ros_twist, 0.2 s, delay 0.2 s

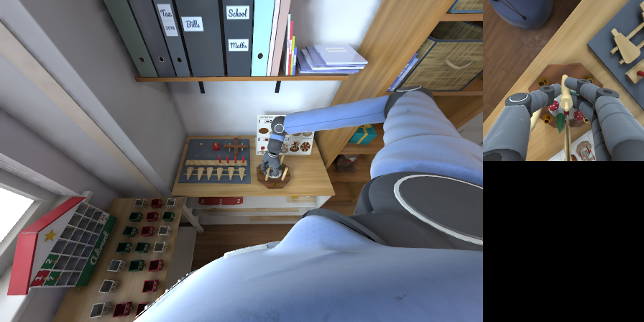R 563 -409 121, -1 1 -100, 96 29 -1, 4, tips 0 -14 176, 15 11 177, -15 14 178. Base. Head -23 53. Camera 124 -39 980, 55 -23 -80, -39 -92 0

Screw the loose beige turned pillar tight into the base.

twist: {linear: {x: 0.002, y: 0.007, z: -0.004}, angular: {x: -0.04, y: 0.02, z: -1.63}}
gripper: {position: 0.000}
thumb: {thumb_x: 0.000, thumb_y: -0.017, thumb_z: 0.005}
index: {index_x: 0.000, index_y: 0.007, index_z: 0.003}
middle: {middle_x: 0.000, middle_y: 0.009, middle_z: 0.005}
cmd_vel: {linear: {x: 0.000, y: 0.000}, angular: {z: 0.00}}
head: {pan: 0.00, tilt: 0.00}
